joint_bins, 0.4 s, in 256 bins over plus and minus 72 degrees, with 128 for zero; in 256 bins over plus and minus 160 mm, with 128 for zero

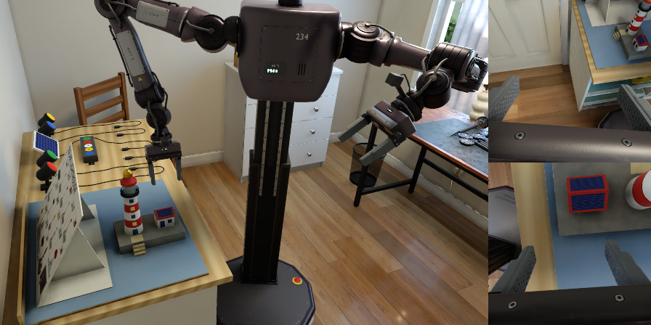R joints 20 109 -101 132 5 -17 -119, 165 -368 169, 25 11 -96, 41 -91 0, 77. L joints 68 66 -54 112 -63 23 -118, 491 128 485, 17 -75 -63, -98 -19 -4, 110. Torso joints 929. Base. Camera 1272 -140 879, -87 2 -50, 0 100 5

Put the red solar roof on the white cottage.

done
